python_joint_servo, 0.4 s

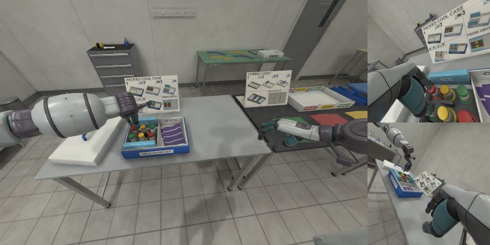R joints 71 110 -79 129 -40 16 116, 456 -425 242, 27 22 -94, 74 57 35, 26, tips 21 35 154, 30 81 154, 6 81 154. L joints 97 49 -94 111 43 -86 100, 714 217 162, 0 0 -100, -84 -54 0, 34, tips 21 -31 153, 30 -85 155, 6 -85 154. Torso joints 526. Base. Head -7 44. Camera 162 -10 684, 71 -9 -69, -12 -99 0
right.servo_j([1.231, 1.912, -1.375, 2.258, -0.690, 0.278, 2.032])
right.gripper.move(0.026)
right.move_thumb(0.021, 0.035, 0.154)
right.move_index(0.030, 0.081, 0.154)
right.move_middle(0.006, 0.081, 0.154)
left.servo_j([1.684, 0.847, -1.649, 1.931, 0.750, -1.504, 1.740])
left.gripper.move(0.034)
left.move_thumb(0.021, -0.031, 0.153)
left.move_index(0.030, -0.085, 0.155)
left.move_middle(0.006, -0.085, 0.154)
torso.move(0.526)
base.move(0.000, 0.000, 0.000)
head.move(-0.124, 0.768)

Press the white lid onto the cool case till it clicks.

right.servo_j([1.229, 1.911, -1.372, 2.258, -0.692, 0.278, 2.034])
right.move_thumb(0.021, 0.035, 0.153)
right.move_index(0.030, 0.082, 0.154)
left.servo_j([1.683, 0.923, -1.628, 1.828, 0.781, -1.549, 1.798])
left.move_thumb(0.021, -0.030, 0.153)
left.move_middle(0.006, -0.086, 0.154)
head.move(-0.123, 0.768)
